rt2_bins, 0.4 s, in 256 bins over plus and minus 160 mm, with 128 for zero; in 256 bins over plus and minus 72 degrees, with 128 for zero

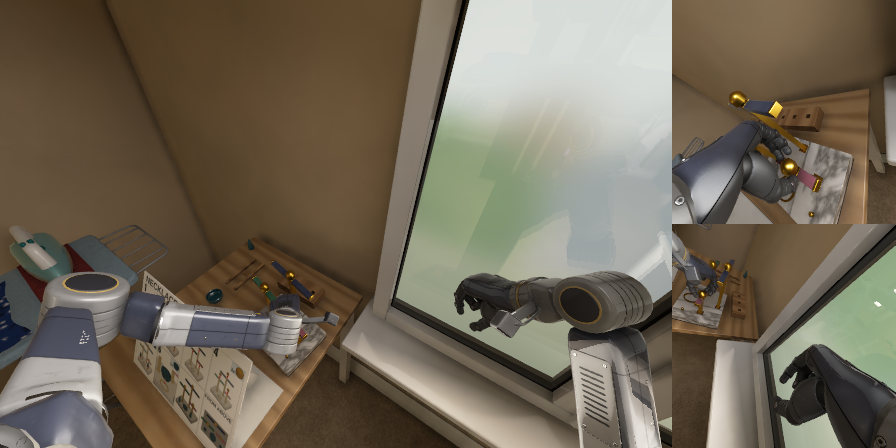R 423 -240 1063, 0 0 -100, 91 42 0, 11, tips 15 29 124, 15 65 125, 6 43 74, -10 40 66, -22 39 60. L 492 151 878, 9 5 -99, -96 -25 -10, 30, tips 15 -24 125, 24 -69 125, 6 -69 125, -10 -41 62, -22 -40 56. Base. Head 4 39. Camera 119 6 1543, 77 6 -63, 7 -100 0

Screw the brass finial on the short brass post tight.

0 128 128 128 128 128 128 227 128 128 128 128 128 128 128 128 128 128 128 128 128 128 128 128 128 128 129 128 202 178 128 128 128 128 128 128 128 128 128 128 128 130 128 128 129 128 128 128 128 128
